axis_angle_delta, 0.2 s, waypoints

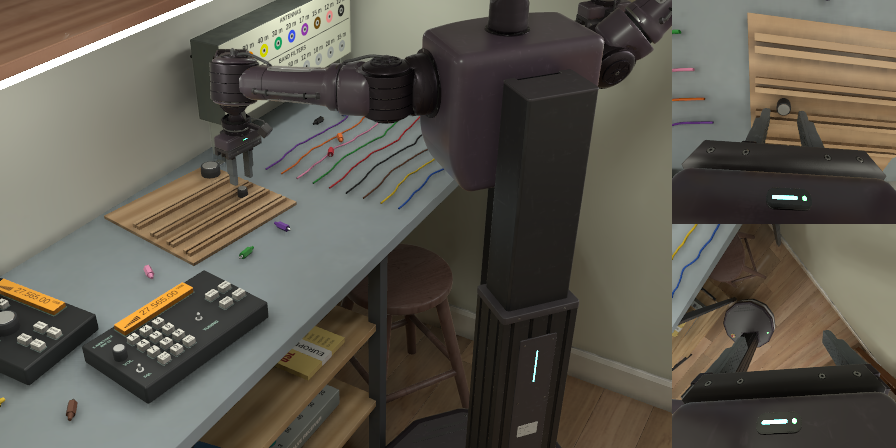R 326 -394 329, 0 0 -100, 0 -100 0, 110. L 524 425 64, 0 1 -100, -54 84 0, 39. Base. Camera -1244 736 1038, 81 -25 -53, -31 -95 -3

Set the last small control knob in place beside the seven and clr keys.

right position: 0.0 0.0 0.0
left position: 0.1 0.0 -0.9; rotation: -0.73 0.68 0.00 0.5
base: 0.0 0.0 0.0
